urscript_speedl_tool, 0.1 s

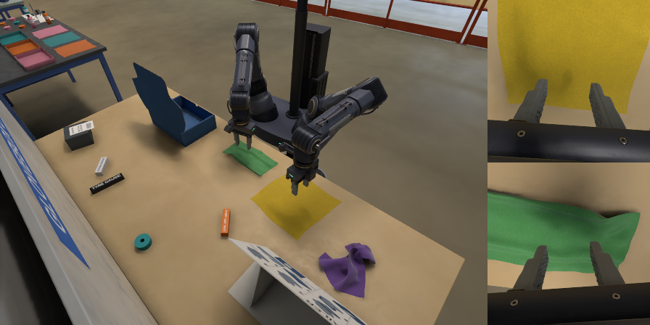R -52 795 920, 0 100 1, -86 -1 51, 49. L 155 766 638, 0 100 1, 76 -1 65, 49. Base. Camera 1675, -4 70 71, 100 6 0

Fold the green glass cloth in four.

speedl(in_tool([-0.010, -0.047, 0.049, 0.00, 0.00, 0.66]), a=5) # right
rq_move(142) # right
speedl(in_tool([-0.115, 0.017, 0.012, 0.00, 0.00, 0.00]), a=5) # left
rq_move(141) # left
set_base([0.000, 0.000, 0.00])
